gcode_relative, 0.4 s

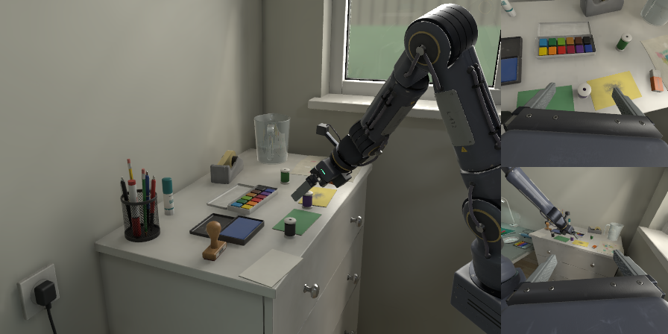R 321 -99 232, 46 87 -16, 88 -43 20, 110. L 474 394 56, 59 34 -73, 50 -87 0, 110. Camera -562 899 514, 90 -30 -33, -32 -95 -2

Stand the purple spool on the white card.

T1 G91 G1 X0.7 Y0.2 Z-0.2
T2 G91 G1 X7.5 Y4.5 Z-14.8
